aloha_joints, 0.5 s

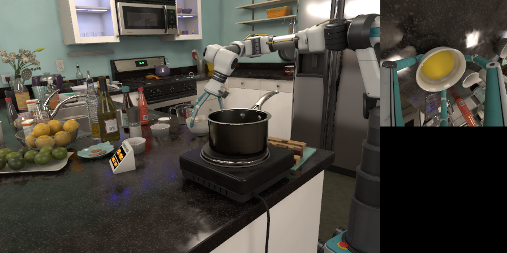R joints 76 75 -79 102 -117 74 -119, 565 -455 49, 37 -22 -90, 77 -47 43, 108, tips 0 -61 199, 50 30 199, -53 31 199. Torso joints 408. Base. Camera 1134 529 371, -45 -85 -28, -87 48 -5
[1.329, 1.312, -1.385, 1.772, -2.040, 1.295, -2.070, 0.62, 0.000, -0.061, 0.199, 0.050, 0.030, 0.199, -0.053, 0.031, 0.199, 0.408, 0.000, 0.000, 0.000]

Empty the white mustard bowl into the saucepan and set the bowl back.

[1.419, 1.250, -1.316, 1.743, -1.962, 1.483, -2.020, 0.53, 0.000, -0.026, 0.195, 0.008, 0.005, 0.191, -0.008, 0.001, 0.191, 0.408, 0.000, 0.000, 0.000]
